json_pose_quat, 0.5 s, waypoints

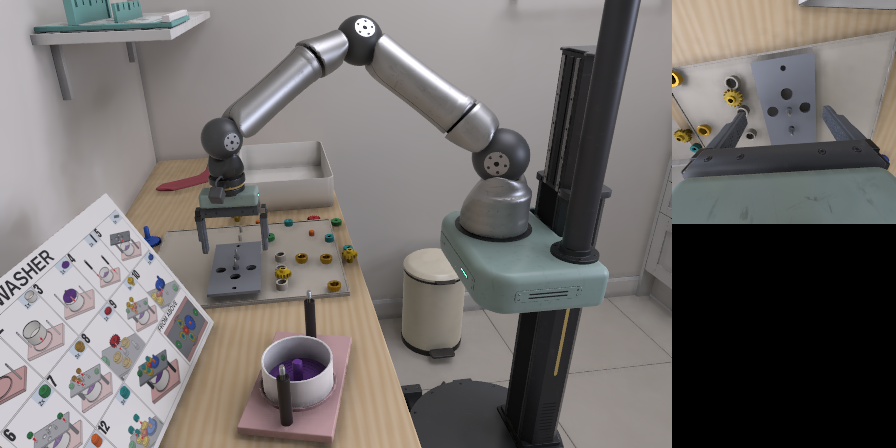R 602 39 892, 0 0 -100, 100 -4 0, 110. Base. Camera 489 995 1372, -9 -90 -42, -99 11 -3
{"arm": {"position": [0.602, 0.039, 0.892], "rotation": [0.002, -0.722, -0.692, 0.001], "gripper": 0.110}, "base": [0.000, 0.000, 0.000]}

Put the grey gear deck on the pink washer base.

{"arm": {"position": [0.609, 0.006, 0.853], "rotation": [0.002, -0.702, -0.713, 0.000]}}
